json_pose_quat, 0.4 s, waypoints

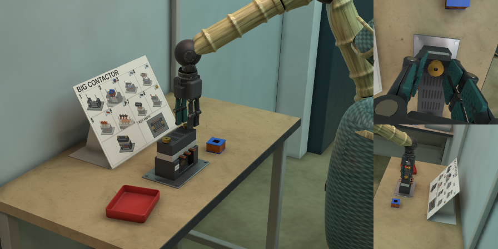R 675 35 159, 0 0 -100, -97 26 0, 38. Camera -101 1670 937, 39 -83 -40, -90 -44 1
{"arm": {"position": [0.675, 0.035, 0.159], "rotation": [0.003, 0.609, -0.793, 0.001], "gripper": 0.038}}

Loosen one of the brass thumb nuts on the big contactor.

{"arm": {"position": [0.675, 0.035, 0.149], "rotation": [0.002, 0.609, -0.793, 0.001]}}
